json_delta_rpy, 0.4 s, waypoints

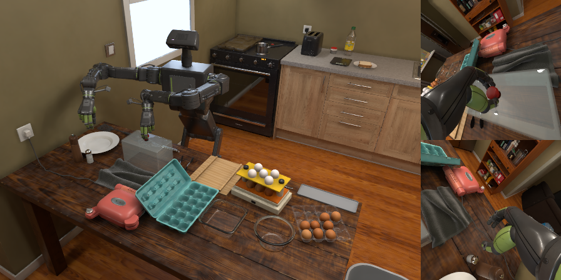R 523 -351 1053, 0 0 -100, 95 30 0, 42, tips 15 18 125, 24 75 126, 7 75 126, -10 41 66, -22 40 59. L 393 -110 960, 0 0 -100, -93 -36 0, 26, tips 15 -26 124, 23 -67 125, 6 -68 124, -10 -43 56, -22 -41 51. Base. Camera 1808 750 1910, -81 -27 -52, -32 95 1

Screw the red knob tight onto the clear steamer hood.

{"right": {"position": {"x": -0.1, "y": 0.0, "z": 0.0}, "rotation": {"roll": -0.1, "pitch": 0.0, "yaw": -0.2}, "grip": 0.45, "thumb": {"thumb_x": -0.1, "thumb_y": 0.2, "thumb_z": 0.0}, "ring": {"ring_x": 0.0, "ring_y": 0.0, "ring_z": -0.7}, "little": {"little_x": 0.5, "little_y": 0.0, "little_z": -0.9}}, "left": {"position": {"x": 0.0, "y": 0.0, "z": -0.3}, "rotation": {"roll": -0.2, "pitch": 0.3, "yaw": -27.2}, "grip": 0.12, "thumb": {"thumb_x": 1.0, "thumb_y": -15.6, "thumb_z": -4.2}, "index": {"index_x": -0.7, "index_y": 7.3, "index_z": -2.0}, "middle": {"middle_x": 0.1, "middle_y": 8.1, "middle_z": -2.9}, "ring": {"ring_x": -0.1, "ring_y": -0.3, "ring_z": -0.3}, "little": {"little_x": 0.4, "little_y": 0.0, "little_z": 0.0}}, "base": {"forward": -0.1, "left": 0.2, "turn_left": 0.0}}
